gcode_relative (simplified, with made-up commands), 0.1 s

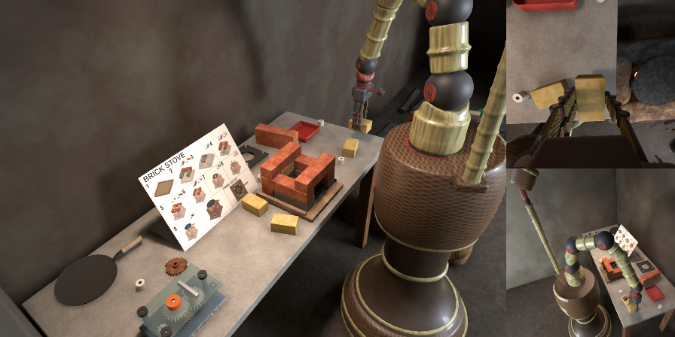R 237 -447 100, 0 0 -100, -46 -89 0, 54. Base. Camera 356 1072 949, 21 -78 -59, -98 -20 -9

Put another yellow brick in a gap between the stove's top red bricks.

G91 G1 X10.6 Y17.2 Z13.7 A0.0 B0.0 C0.0 S40.3
